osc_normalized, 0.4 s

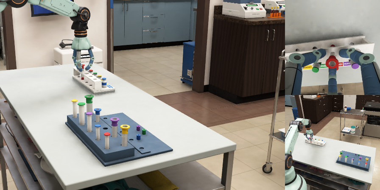R 645 201 78, 2 -1 -100, 61 79 0, 32, tips 0 -24 147, 21 12 146, -21 12 147. Base. Camera 6 -1550 540, 46 83 -31, 88 -48 2

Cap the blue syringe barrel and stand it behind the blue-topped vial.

[-0.016, -0.053, 0.208, 0.000, 0.000, 0.000, 0.52, 0.000, -0.006, -0.001, 0.000, 0.000, 0.000, -0.007, -0.001, -0.001, 0.000, 0.000, 0.000]
